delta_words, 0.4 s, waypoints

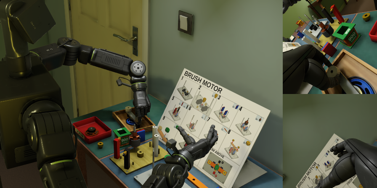R 167 634 1020, -2 -16 99, 100 -1 2, 81, tips 13 -10 103, 18 89 104, 3 90 105, -11 90 102, -24 88 86. L -9 831 1415, 0 100 0, -21 0 98, 14, tips 15 -20 104, 13 -56 105, 6 -38 53, -9 -36 47, -18 -35 43. Base. Camera 884, 0 45 89, 100 0 0

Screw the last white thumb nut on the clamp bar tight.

R left 1 tipaway 0 L left 2 away 1 ccw 41 open 8t498505500i500492500m500501505r500501503l500501503 B500500500
